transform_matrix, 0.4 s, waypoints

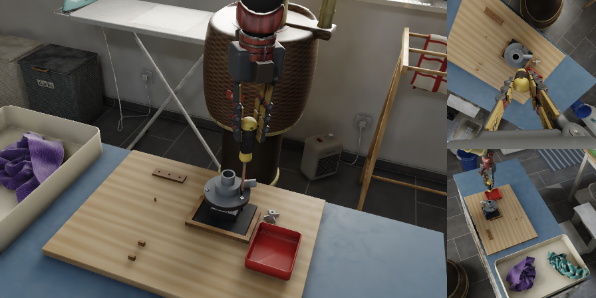R 623 212 293, -1 -1 -100, -69 72 0, 31. Camera 1292 459 759, -74 -33 -59, -44 90 4
matrix: -0.720 -0.694 -0.009 0.623 -0.694 0.720 -0.010 0.212 0.014 -0.001 -1.000 0.293; gripper: 0.031

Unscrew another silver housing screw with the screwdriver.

matrix: -0.980 0.200 -0.008 0.623 0.200 0.980 0.002 0.208 0.009 0.000 -1.000 0.294; gripper: 0.000
